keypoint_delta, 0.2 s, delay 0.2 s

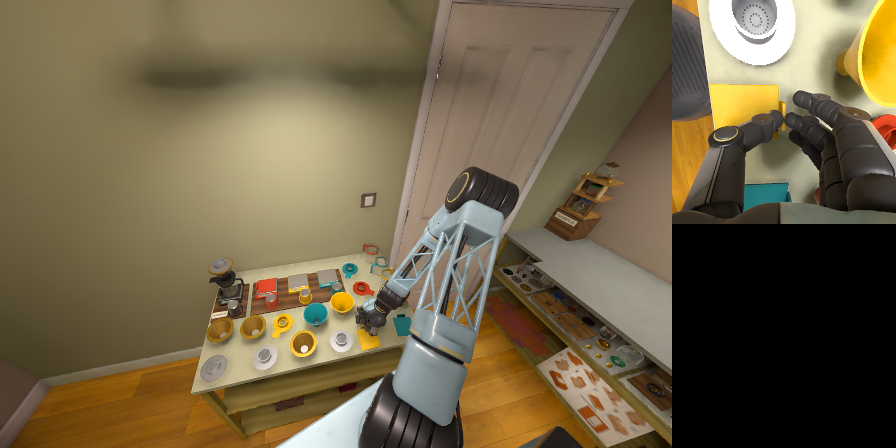R 136 960 569, -25 96 15, -20 -20 96, 0, tips 0 -13 174, 30 20 178, 0 10 175, -30 19 178. Base. Camera 1000, 0 58 82, 100 0 0

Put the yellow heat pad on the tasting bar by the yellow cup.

R492423514497500489489500486t500515492i500500500m500483492r500501500 B500500500
